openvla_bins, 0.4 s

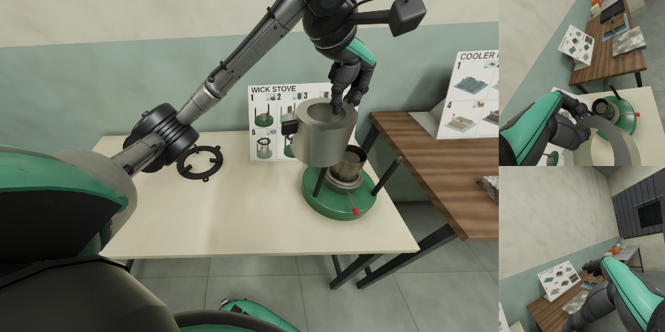R 556 141 13, -2 -37 93, 85 -50 -18, 96, tips 15 -12 123, 21 106 124, 4 106 125, -13 107 122, -28 104 102. L 189 -122 396, 5 68 73, -84 43 -35, 12, tips 15 -33 124, 24 -60 125, 6 -60 125, -10 -43 56, -22 -42 51. Base. Head 30 43. Camera 597, -4 -68 -73

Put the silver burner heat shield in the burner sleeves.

128 128 128 128 128 128 255 128 128 128 128 128 128 128 128 128 128 128 128 128 128 128 146 108 141 126 88 86 0 128 128 128 128 128 128 128 128 128 128 128 128 128 128 128 128 128 128 128 128
